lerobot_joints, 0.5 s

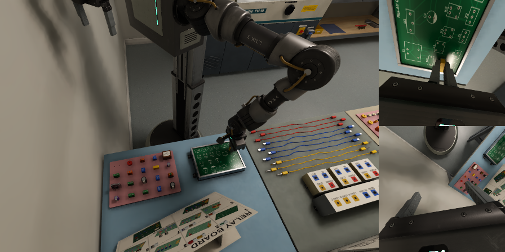R joints 160 -12 -126 107 -14 51 -157, 355 61 513, 0 0 -100, -34 94 0, 110. L joints 50 96 -127 119 -19 -27 -113, 81 547 49, -7 4 -100, -47 -88 0, 10. Torso joints 924. Camera 560 717 813, -43 -42 -80, -74 67 5
{"right_j1.pos": 160.5, "right_j2.pos": -12.1, "right_j3.pos": -125.8, "right_j4.pos": 106.8, "right_j5.pos": -14.5, "right_j6.pos": 51.3, "right_j7.pos": -156.6, "right_grip.pos": 100, "left_j1.pos": 50.0, "left_j2.pos": 95.9, "left_j3.pos": -126.7, "left_j4.pos": 119.3, "left_j5.pos": -19.4, "left_j6.pos": -26.5, "left_j7.pos": -113.4, "left_grip.pos": 9, "t1.pos": 923.6}

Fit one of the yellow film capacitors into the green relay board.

{"right_j1.pos": 160.5, "right_j2.pos": -12.1, "right_j3.pos": -125.8, "right_j4.pos": 106.7, "right_j5.pos": -14.5, "right_j6.pos": 51.3, "right_j7.pos": -156.6, "right_grip.pos": 100, "left_j1.pos": 49.8, "left_j2.pos": 96.0, "left_j3.pos": -127.0, "left_j4.pos": 119.3, "left_j5.pos": -18.3, "left_j6.pos": -26.5, "left_j7.pos": -114.0, "left_grip.pos": 23, "t1.pos": 923.5}
